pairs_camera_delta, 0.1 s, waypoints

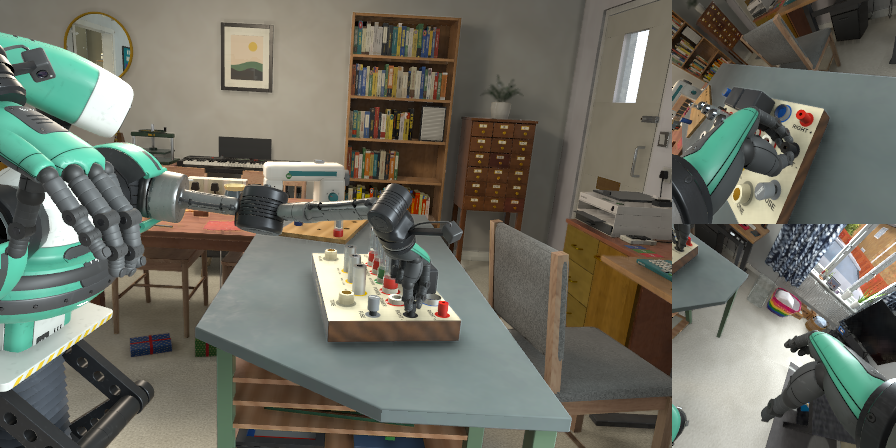R -243 25 460, -5 97 24, 99 8 -13, 96, tips 15 -12 123, 21 106 124, 4 106 125, -13 107 122, -28 104 102. L 141 147 928, -6 97 23, -51 17 -85, 10, tips 15 -35 124, 24 -59 125, 6 -60 125, -10 -40 62, -21 -40 56. Base. Camera 433, 5 -97 -24

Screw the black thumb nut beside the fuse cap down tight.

R: position x=+0 y=-1 z=+1 rotation rx=+0.1 ry=-0.1 rz=+0.4 | L: position x=+1 y=-1 z=+2 rotation rx=-3.2 ry=+46.6 rz=+11.4 grip=-10 thumb thumb_x=+2 thumb_y=-16 thumb_z=-6 index index_x=-2 index_y=+9 index_z=-3 middle middle_x=+0 middle_y=+8 middle_z=-3 ring ring_x=+0 ring_y=-1 ring_z=-4 little little_x=+0 little_y=+0 little_z=-4 | base forward=+1 left=+0 turn_left=+0.0
